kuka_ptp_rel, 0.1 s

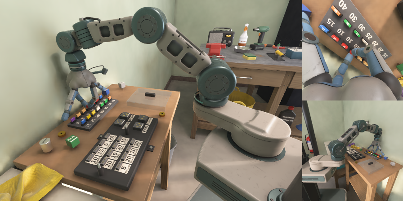R joints 1 -35 45 62 0 73 -84, 633 281 38, 0 0 -100, -48 88 0, 160, tips 0 -126 136, 9 0 154, 0 126 136, -10 0 154. Torso joints 529. Base. Camera 20 482 387, 63 -60 -50, -69 -72 -2

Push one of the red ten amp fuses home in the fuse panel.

PTP_REL {A1 -0.01, A2 -1.14, A3 -2.25, A4 1.44, A5 0.04, A6 0.79, A7 1.10}
